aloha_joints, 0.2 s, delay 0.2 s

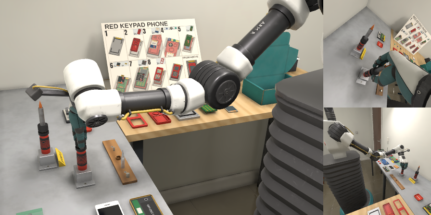R joints 45 5 53 -33 -106 100, 539 -383 120, 0 0 -100, -35 -94 0, 22, tips 14 26 124, 25 63 126, 5 62 125, -10 43 56, -22 42 51. Torso joints 399. Base. Camera 830 370 583, -53 -74 -42, -82 57 3
[0.777, 0.089, 0.927, -0.574, -1.853, 1.745, 0.23, 0.014, 0.026, 0.124, 0.025, 0.063, 0.126, 0.005, 0.062, 0.125, -0.010, 0.043, 0.056, -0.022, 0.042, 0.051, 0.399, 0.000, 0.000, 0.000]

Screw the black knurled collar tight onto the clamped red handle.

[0.492, 0.162, 1.428, -0.386, -1.544, 0.943, 0.33, 0.015, 0.024, 0.124, 0.024, 0.070, 0.125, 0.006, 0.071, 0.125, -0.010, 0.041, 0.061, -0.021, 0.039, 0.056, 0.399, 0.000, 0.000, 0.000]
